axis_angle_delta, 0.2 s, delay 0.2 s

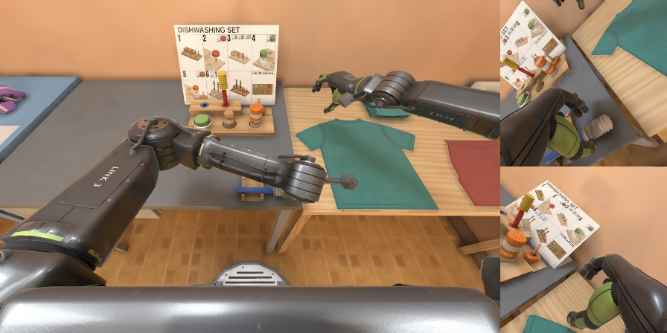R 639 -246 1001, 40 17 -90, 83 35 43, 67, tips 15 6 124, 24 88 126, 6 87 125, -10 40 66, -21 39 60. L 367 -104 896, 0 6 -100, -100 1 0, 47, tips 15 -16 124, 23 -78 126, 6 -78 125, -10 -40 66, -22 -39 60. Base. Head 0 54. Camera 96 -3 1374, 58 0 -82, 0 -100 0

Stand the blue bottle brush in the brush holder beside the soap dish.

right position: 0.0 0.0 0.0; thumb: 0.0 0.0 0.0; index: 0.0 0.1 0.0; middle: 0.0 0.1 0.0; ring: 0.0 0.0 -0.1; little: 0.0 0.0 0.0
left position: 0.1 0.0 -1.4; gripper: 4.8; thumb: 0.0 0.0 0.0; middle: 0.0 0.0 0.0; ring: 0.0 0.0 0.0; little: 0.0 0.0 0.0
base: 0.0 0.0 0.0
head: 0.1 0.0
